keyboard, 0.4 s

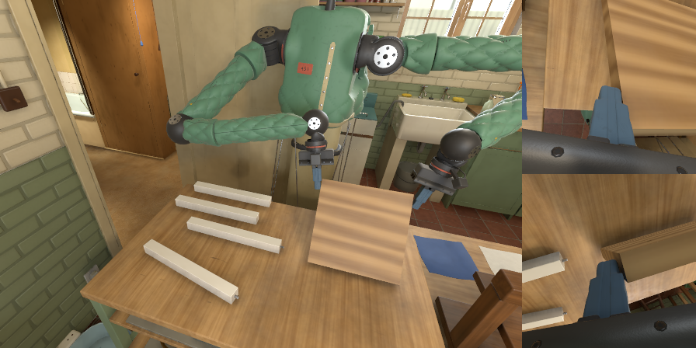R 207 482 710, 12 93 -35, 95 -20 -23, 0. L 496 481 618, -25 97 -3, -92 -22 31, 0. Camera 700, 2 53 85, 100 -3 0

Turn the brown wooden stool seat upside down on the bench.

R> a25 r43 w13 i8 l3 L> a26 r43 w14 i9 l3
